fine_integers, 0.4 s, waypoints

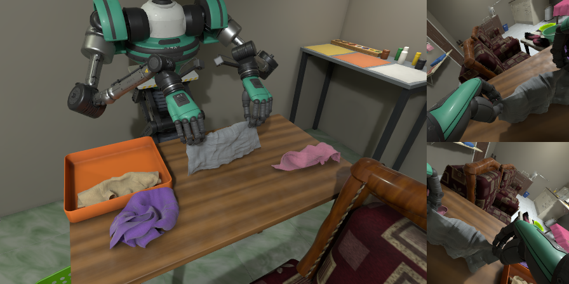R 574 -92 137, 9 15 -98, 100 2 9, 0, tips 15 42 123, 21 57 125, 4 57 125, -13 54 122, -27 55 109. L 567 91 136, 8 -15 -99, -100 -2 -8, 0, tips 16 -44 122, 21 -59 124, 4 -59 125, -13 -56 122, -28 -57 109. Base. Camera 1140 -333 541, -73 38 -56, 46 89 1
57397,-9194,13734,-21580,-22058,-2623,0,1546,4232,12285,2104,5688,12455,419,5723,12457,-1256,5360,12183,-2711,5530,10897,56694,9058,13603,21964,-21595,2506,0,1592,-4402,12203,2109,-5881,12432,432,-5868,12453,-1272,-5557,12160,-2782,-5703,10942,0,0,0

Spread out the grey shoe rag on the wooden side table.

57724,-9165,14165,-21634,-22102,-2684,0,1630,4939,12016,2075,5256,12304,425,5556,12389,-1256,5417,12180,-2701,5528,10898,57014,9071,14074,21882,-21684,2636,0,1587,-4755,12085,2091,-5537,12316,438,-5744,12462,-1273,-5583,12161,-2775,-5699,10944,4,-4,-1
